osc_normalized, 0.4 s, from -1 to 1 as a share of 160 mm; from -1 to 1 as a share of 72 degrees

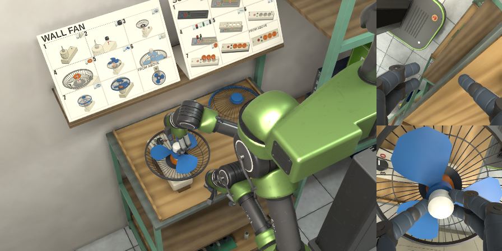R 483 270 1073, 0 0 -100, -96 -29 0, 24, tips 0 -20 145, 12 20 146, -12 22 146. L 263 204 998, 1 -22 -98, 85 51 -11, 51, tips 0 35 146, 12 -34 147, -12 -34 146. Base. Camera -407 675 2354, 57 -29 -77, -47 -88 -1

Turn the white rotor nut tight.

[-0.003, -0.006, -0.001, 0.004, 0.003, -0.660, 0.85, 0.000, 0.014, -0.003, 0.000, -0.007, 0.000, 0.000, -0.009, 0.000, 0.000, 0.002, -0.001, 0.000, 0.000, 0.000, 0.18, 0.000, 0.000, 0.000, 0.000, 0.000, 0.000, 0.000, 0.000, 0.000, 0.000, 0.000, 0.000]
